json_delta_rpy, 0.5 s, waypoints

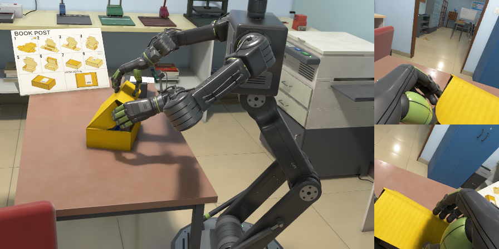R 467 3 184, 14 13 -98, 99 -7 14, 50, tips 15 14 124, 21 79 125, 4 80 125, -13 80 121, -27 82 109. L 477 118 133, 67 -42 -61, -64 -74 -20, 11, tips 16 -33 125, 21 -62 126, 5 -57 124, -12 -55 122, -27 -57 109. Base. Camera 290 1575 762, -4 -91 -40, -100 1 8

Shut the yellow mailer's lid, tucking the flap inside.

{"right": {"position": {"x": -0.2, "y": 0.0, "z": -1.2}, "rotation": {"roll": 0.0, "pitch": -0.8, "yaw": 0.0}, "thumb": {"thumb_x": -1.0, "thumb_y": 0.0, "thumb_z": 1.0}, "index": {"index_x": -0.1, "index_y": -0.2, "index_z": 0.0}, "middle": {"middle_x": -1.0, "middle_y": -1.0, "middle_z": 0.0}, "ring": {"ring_x": 0.0, "ring_y": 0.6, "ring_z": 0.0}}, "left": {"position": {"x": -17.7, "y": 1.5, "z": 12.3}, "rotation": {"roll": 2.8, "pitch": 6.4, "yaw": 0.6}, "grip": 0.21, "thumb": {"thumb_x": -1.1, "thumb_y": 4.4, "thumb_z": -0.5}, "index": {"index_x": 0.0, "index_y": -2.4, "index_z": 0.0}, "middle": {"middle_x": -0.5, "middle_y": -7.1, "middle_z": 1.1}, "ring": {"ring_x": 0.0, "ring_y": -9.7, "ring_z": 0.0}, "little": {"little_x": 0.1, "little_y": -10.1, "little_z": 0.0}}, "base": {"forward": 0.1, "left": -0.1, "turn_left": 0.0}}
